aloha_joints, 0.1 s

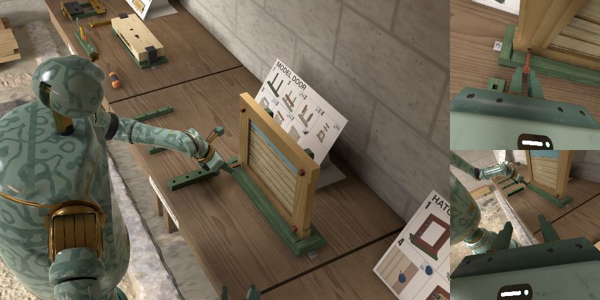R joints -1 66 3 105 -71 83 -104, 387 -295 244, 15 93 -34, 99 -16 -1, 54. L joints 17 41 -30 108 34 -82 78, 507 322 55, 62 16 -77, 26 -96 1, 13. Torso joints 368. Base. Camera 187 -1024 1323, 17 74 -65, 98 -22 0
[0.298, 0.720, -0.527, 1.886, 0.588, -1.431, 1.363, 0.12, -0.019, 1.144, 0.047, 1.839, -1.234, 1.451, -1.807, 0.49, 0.368, 0.000, 0.000, 0.000]

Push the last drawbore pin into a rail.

[0.305, 0.716, -0.532, 1.877, 0.587, -1.433, 1.354, 0.00, -0.019, 1.144, 0.047, 1.839, -1.234, 1.451, -1.808, 0.49, 0.368, 0.000, 0.000, 0.000]
